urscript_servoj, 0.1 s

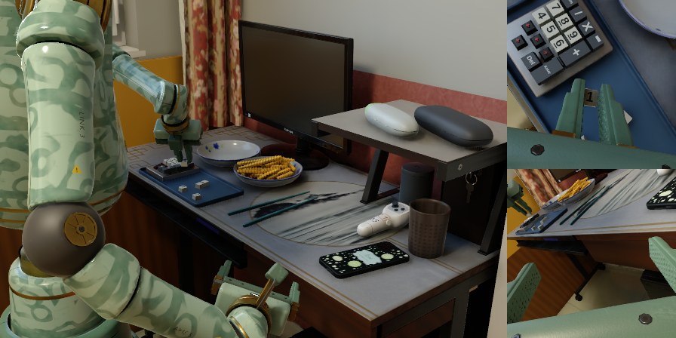R joints -13 37 -13 73 -57 75 -136, 317 -267 48, 50 86 -10, 82 -51 -27, 110. L joints 40 54 -79 116 59 -114 -15, 359 332 73, 26 44 -86, 87 -50 0, 15. Torso joints 387. Base. Camera -30 -1086 579, 36 87 -35, 92 -38 -1
servoj([-0.2210, 0.6480, -0.2189, 1.2752, -0.9927, 1.3102, -2.3695]) # right
rq_move(0) # right
servoj([0.6915, 0.9456, -1.3712, 2.0310, 1.0224, -1.9861, -0.2546]) # left
rq_move(221) # left
set_torso([0.387])
set_base([0.000, 0.000, 0.0000])

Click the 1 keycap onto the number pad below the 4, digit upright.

servoj([-0.2213, 0.6480, -0.2188, 1.2758, -0.9927, 1.3092, -2.3688]) # right
servoj([0.6753, 1.0842, -1.4186, 2.0981, 0.8416, -1.7569, -0.4876]) # left
rq_move(255) # left
set_base([0.000, 0.000, 0.0002])
